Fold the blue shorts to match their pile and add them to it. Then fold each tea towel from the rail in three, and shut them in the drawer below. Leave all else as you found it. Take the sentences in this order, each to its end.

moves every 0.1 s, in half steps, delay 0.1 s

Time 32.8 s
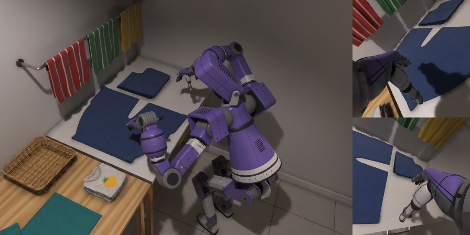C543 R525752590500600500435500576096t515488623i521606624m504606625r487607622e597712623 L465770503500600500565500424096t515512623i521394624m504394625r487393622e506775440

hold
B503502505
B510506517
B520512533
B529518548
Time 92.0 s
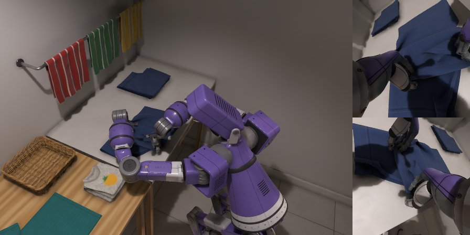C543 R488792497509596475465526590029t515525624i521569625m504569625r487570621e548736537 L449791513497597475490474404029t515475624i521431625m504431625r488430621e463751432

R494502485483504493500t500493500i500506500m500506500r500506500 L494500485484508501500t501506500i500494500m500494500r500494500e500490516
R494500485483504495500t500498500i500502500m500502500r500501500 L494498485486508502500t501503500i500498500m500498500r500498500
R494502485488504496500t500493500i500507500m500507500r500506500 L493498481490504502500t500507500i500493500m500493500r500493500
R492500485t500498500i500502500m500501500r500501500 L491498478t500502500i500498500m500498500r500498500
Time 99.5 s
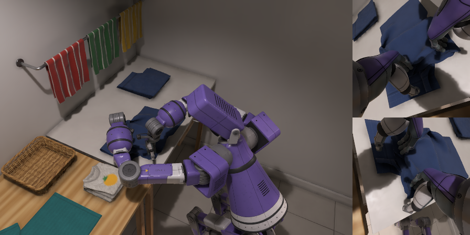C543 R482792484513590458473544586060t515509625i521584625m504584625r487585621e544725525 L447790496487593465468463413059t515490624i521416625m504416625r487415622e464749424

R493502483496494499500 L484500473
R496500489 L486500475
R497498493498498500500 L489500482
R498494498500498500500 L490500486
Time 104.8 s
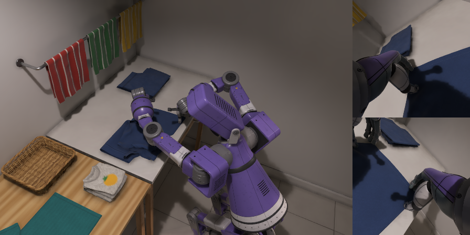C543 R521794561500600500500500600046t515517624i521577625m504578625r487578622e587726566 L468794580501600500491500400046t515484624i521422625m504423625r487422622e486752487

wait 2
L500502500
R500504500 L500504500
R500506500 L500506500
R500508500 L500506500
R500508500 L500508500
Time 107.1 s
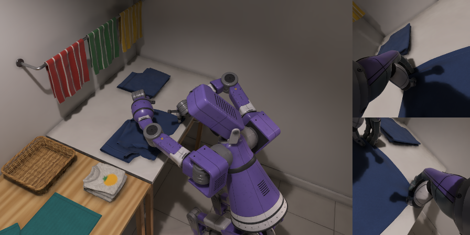C543 R521797561500600501500499600019t516535621i521566624m504571624r487571622e586728567 L468797581501600501491501400016t516462620i521434624m504430624r488429622e486754487

Rt499495502m500499501r500496500 L498508500t499506503m500501501r500505500
Rt499495501m500498501r500496500 Lt499505502m500501501r500504500
R500508500t499496501r500497500 Lt500504502m500501501r500503500
Rt500496501r500499500 Lt500504501i500498501r500501500
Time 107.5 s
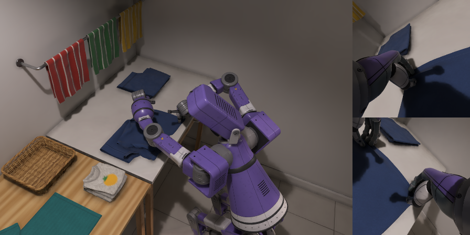C543 R521797561500600501500499600019t515533623i521565625m504568624r487564622e586728567 L468797581501600501491501400016t516466623i521436624m504433624r488436622e486754487

Rt500494502i500503501m500501501r500503500 Lt500507501i500496501m500498501r500497500
R500506500t500491502i500505501m500503501r500507500 Lt499510501i500494501m500496501r500493500
Ri500506501m500504501r500507500 Lt499510501i500493501r500492500
R500508500t499491501r500505500 Lt500509501i500493501m500496501r500495500
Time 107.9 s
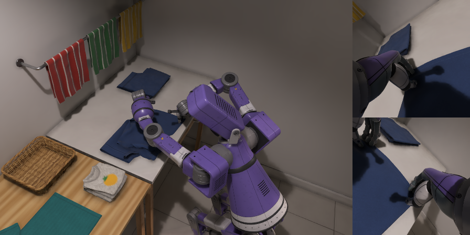C543 R521797561500600501500499600024t515529624i521567625m504568625r487568622e586728567 L468797581501600501491501400024t515472624i521434625m504432625r488432622e486754487

Rt499491501i500505501m500503501 Lt500507501i500494501m500496501
R500506500t499491501i500504500 L498508500t500506501i500495501
Rt500491501i500504500m500503501 Lt500506501i500495501m500496501
R500508500t500494501i500501500m500501501r500498500 Lt500499500i500501500m499500500r500505500
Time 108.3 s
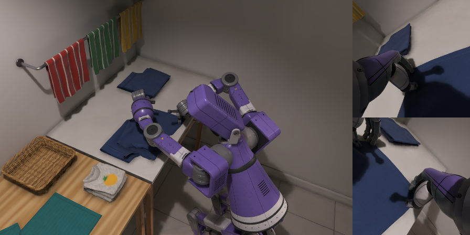C543 R521797561500600501500499600031t515525624i521571625m504570625r487572622e586728567 L468797581501600501491501400033t515477624i521430625m504429625r487429622e486754487

Rt500501500i500498500m499500500r500495500 Lt501492499i500504499m500502499r500507500
Rt501508499i500494500m500498500r500494500 Lt501486497i500507498m500504499
R500506500t501514497i500492498m500497499 Lt501485496i500508498m500505499
Rt502521494i500488497m501494498r500497500 L500508500t502482495i500510498m500506499
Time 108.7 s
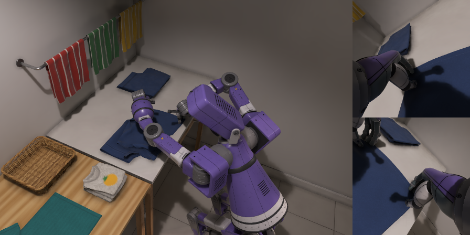C543 R521797561500600501500499600021t515531623i521567625m504568625r487566622e586728567 L468797581501600501491501400016t516465622i521435624m504433624r487435622e486754487

Rt502519494i499488497m500494498r500497500 Lt501486496i500509498m500505499r500501500
R500506500t502515494i499489497m500494499r500497500 Lt501485495i499510498m500506499r500503500
Rt501508497m500495499r500497500 L498508498t501491496r500504500
Rt500504499i500495499m500497500r500497500 Lt500496499i500506499m500503500r500504500
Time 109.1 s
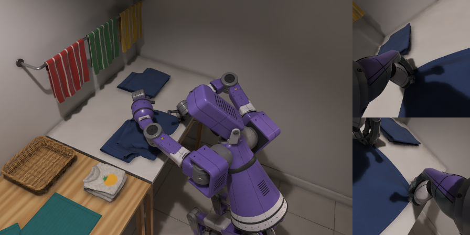C543 R521798561500600501500499600001t517545619i520559623m504561623r487562622e586729567 L468797581501600501491501400001t516456620i520440624m504439623r488438622e486754487

R500506500t500500501i500497500m500499501r500497500 L498508500t500500501i500504500m500501501r500504500
Rt499497502i500498500m500501501r500497500 Lt500503502i500502500
R500508500t499495502i500499500m500501501 Lt499504502i500501500r500503500
Rt499495502m500501501 L498510498t499504501r500501500
Rt499493502i500501501m500502501r500502500 Lt499506502i500499501m500499501r500498500
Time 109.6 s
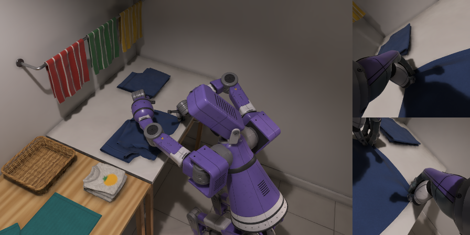C543 R521798561500600501500499600003t516542621i520559624m504560623r487559622e586729567 L468797581501600501491501400003t516459622i521441624m504440624r487443622e487754487

Rt499492503i501505502m500503502r500502500 Lt499509503i500498502r500496500
R502506500t499499501i500501501m500502501r500499500 Lt500504502i500498501r500501500
Rt500507498i500497499m500499500 L498510500t500496499i500501499m500501500r500503500
Rt501512496i500494498m500497499 Lr500504500
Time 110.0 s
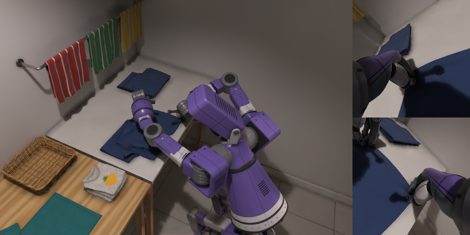C543 R521797561500600501500499600006t516539623i521559624m504561624r487559622e586729567 L468797581501600501491501400008t515463623i521441625m504440625r487441622e487754487

Rt502518493i500490497m500495499r500499500 L500510500t501491498i500504499m500503500
R500506500t502517492i500489496m500495498 Lt502487495i500507498m500504499
Rt503523488i499485494m500493497r500499500 Lt503478490i499513495m500506497
Rt503524487i499484493r500498500 L498508500t503475488i499515494m501508497r500501500
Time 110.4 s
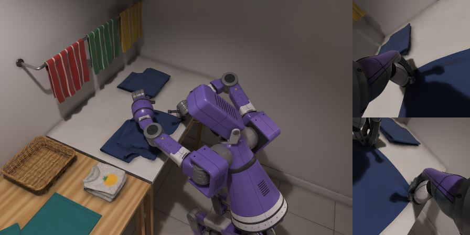C543 R521797561500600501500499600000t516544621i521558624m504558623r487558622e586729567 L468797581500600501491501400001t515458622i521442624m504442624r487444622e487754487

R500508500t503525487m500493498 Lt504474486i499517493
Rt503525486i499483493 L498508500t504474486m501507497
Rt503526486m501493497r500499500 Lt504473485i500518492m500508496r500501500
Ri499482493m501492497 Li500519492
R500506500r500499500
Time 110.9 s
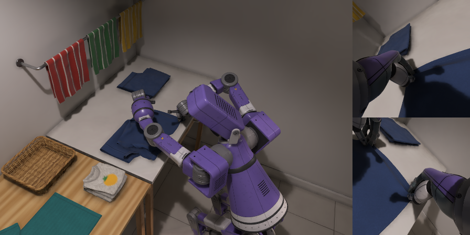C543 R521797561500600501500499600000t516544621i520559624m504557624r487556622e586729567 L468797581501600501491501400000t516456622i522442624m504444624r487445622e487754487

L500510502r500501500
Rt503527486r500499500
Ri499481493 L500508500
R500508502t503527485i499481492r500499500
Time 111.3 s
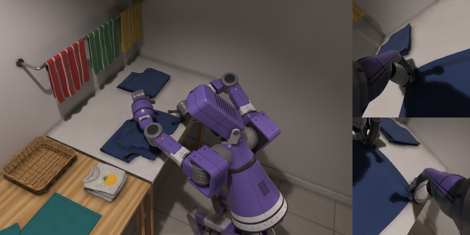C543 R521797561500600501500499600000t516544622i521559625m504556624r487555622e586729567 L468797581501600501491501400000t515456622i521442624m504444624r487446622e487754487

Ri499480492m500492497r500499500
Rt503528485
Rr500499500
Ri501479491m501491496
Rt504528484r500499500
R502506500r500499500 L500506500
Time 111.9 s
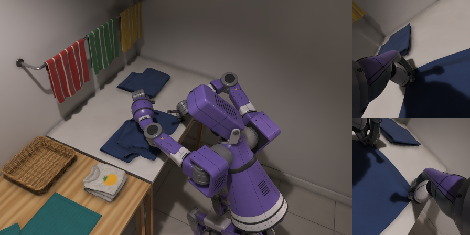C543 R521797561500600501500499600000t517544622i523558625m504556624r487554622e586729567 L468797581501600501491501400000t515456622i521442624m504444624r487446622e487754487

R500500500t503529484i494481492r500499500 L498502500
R502492498i493484493 L498494500
R504482499i496482492 L498482500
R503474496498500500500t505523487i502478491r500499500 L498474500500498502500
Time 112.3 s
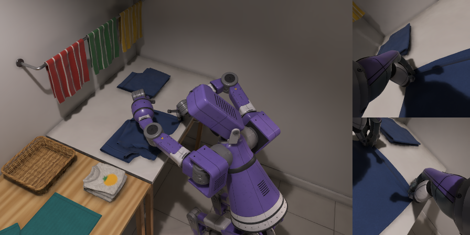C543 R521796561500600501500499600000t515552620i518560626m504555624r487553622e586728567 L468796581501600500491500400000t515456622i521442624m504444624r487446622e487753487

R501470494i502477490m501492496 L496472497
R501472494498500500500t504518489 L496472497
R499474494 L496472497
R497474491t500487506i505496500m500503503r500497500 L497474495498500500500
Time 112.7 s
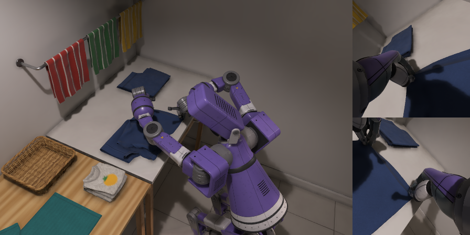C543 R521790560500600500500500600000t515555618i516560626m504552623r487552622e587725566 L467790580500600500491500400000t515455622i521442625m504444624r487446622e486750487

R497484493t500489506i505493500m500500503r500495500 L499484496
Ri503492499m500499502r500500499
Rt499494502i500492498m500501500r500502500
R500500500t500508496i499490496m500497498
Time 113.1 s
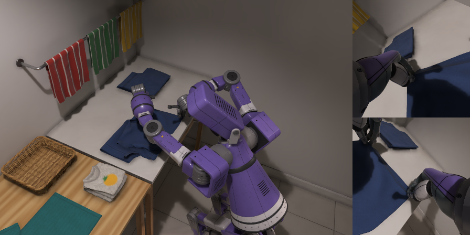C543 R521787559500600499500501600000t516546623i521557627m504552625r487548622e587724566 L467788580500600499491499400000t515455622i521442625m504444624r487446622e486749487

Rt500503499i500495498m500499499r500501500
R500500500t500501500i500497499m500500501r500501500
R498500502500502500500t500497500m500501500r500502500
R497502504500504500500t500490501i500504500m500507501r500508500
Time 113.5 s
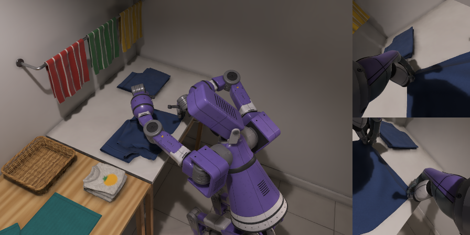C543 R521787559500600499500501600000t515545624i521555626m504552625r487551622e587724566 L467788580500600499491499400000t515455622i521442625m504444624r487446622e486749487

R497502504t500492501i500502500m500504500r500503500
R497502504500502500500t500492501i500504500m500506500r500506500
R498502502500502500500m500502500r500503500
R498502502500504500500t500494500i500505500m500506500r500507500
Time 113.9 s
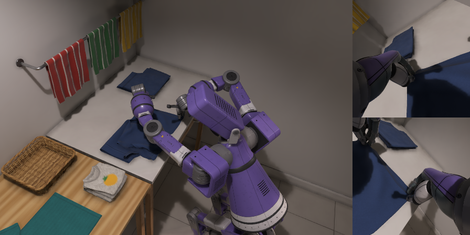C543 R520788559500600499502501600007t515536624i521558626m504558625r487558622e586724566 L467788580500600499491499400000t515455622i521442625m504444624r487446622e486749487

R497500504t500497500m500503500r500503500
R497500504500504500500t500495500i500505500m500505500r500505500
R497502504t500498500i500502500m500502500r500502500
R498502502500502500500t500495500i500505500m500505500r500505500
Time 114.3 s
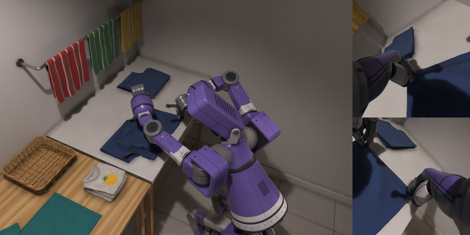C543 R519788560500600499505501600018t515531624i521563626m504563625r487563622e586725565 L467788580500600499491499400000t515455622i521442625m504444624r487446622e486749487

R498502502500502500500t500498500i500503500m500503500r500503500
R498500502500504500500t500495500i500505500m500505500r500505500
R497500504t500498500i500502500m500502500r500502500
R497502504500502500500t500494500i500505500m500505500r500505500
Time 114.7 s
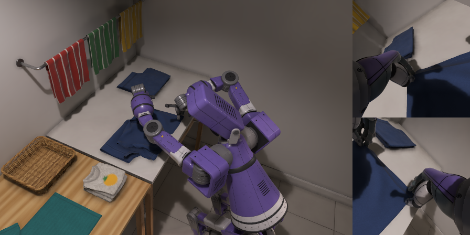C543 R519788560500600499507501600026t515526624i521568626m504568625r487568622e585725565 L467788580500600499491499400000t515455622i521442625m504444624r487446622e486749487

R497502504500502500500t500499500i500502500m500502500r500502500
R498502502502504500500t500495500i500505500m500505500r500505500
R498500502t500499500i500501500m500501500r500501500
R498500502500502500500t500494500i500505500m500505500r500505500
